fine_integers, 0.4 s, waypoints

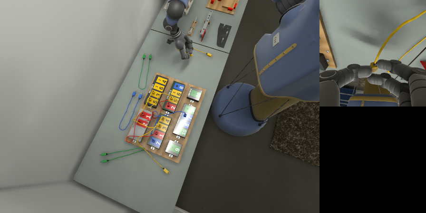R 598 -96 950, -47 15 -87, -23 -97 -4, 0, tips 0 -13 158, 15 17 163, -15 0 157. Base. Camera 724 614 2005, 5 -32 -95, -100 -1 -5
59805,-9617,94951,-29317,3279,7561,0,0,-1277,15831,1517,1741,16259,-1517,23,15662,0,0,0

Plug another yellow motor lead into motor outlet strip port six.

65076,-6183,98036,-28242,-1388,2501,0,0,247,14876,1517,-242,15223,-1517,-656,15295,1,1,5
